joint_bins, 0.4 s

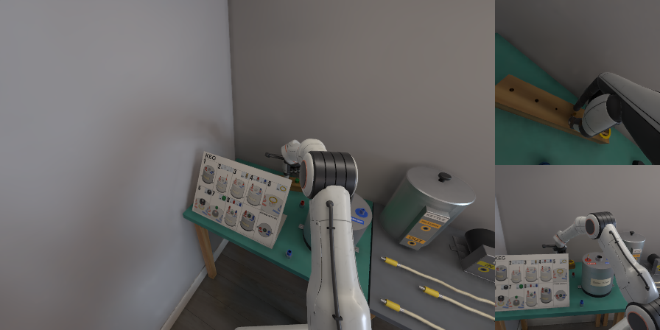R joints 6 46 76 -35 28 34, 840 -96 64, 1 0 -100, 91 -41 0, 6, tips 21 47 176, 23 86 178, 9 62 105, -14 57 93, -30 56 84. Torso joints 467. Base. Camera 29 153 787, 79 -3 -61, -4 -100 0

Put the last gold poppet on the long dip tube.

128 128 129 127 128 129 0 128 132 128 128 124 128 128 128 128 128 128 128 128 128 128 128 128 128 128
